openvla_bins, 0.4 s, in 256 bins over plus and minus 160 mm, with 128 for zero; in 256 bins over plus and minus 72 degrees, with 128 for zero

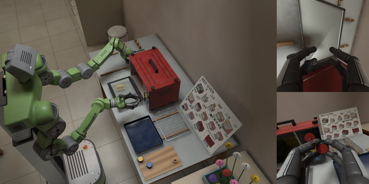R -7 51 1575, 95 -12 29, 26 83 -49, 10, tips 19 -13 145, 18 13 145, -18 13 145, -18 -15 145. L -39 -268 1986, 53 38 76, 76 -61 -23, 34, tips 18 25 147, 18 -25 146, -18 -24 146, -18 24 147. Base. Camera 1442, -5 -64 -77

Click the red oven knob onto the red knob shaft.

127 102 149 120 137 110 0 128 128 128 128 128 128 128 128 128 128 128 128 127 128 128 128 128 128 67 128 128 128 128 128 128 128 128 128 128 128 128 128 128 128
